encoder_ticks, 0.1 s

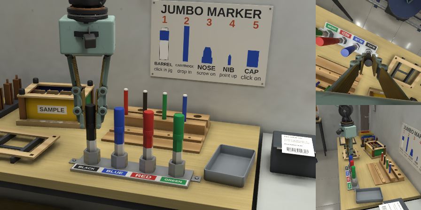R joints 15 39 106 0 34 147, 752 -199 127, 0 0 -100, -30 96 0, 23. Torso joints 144. Camera -163 -594 508, 92 23 -33, 25 -97 2
2224,2494,3259,2050,2438,3723,23,144

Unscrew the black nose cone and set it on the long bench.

2224,2494,3258,2050,2439,3495,0,144
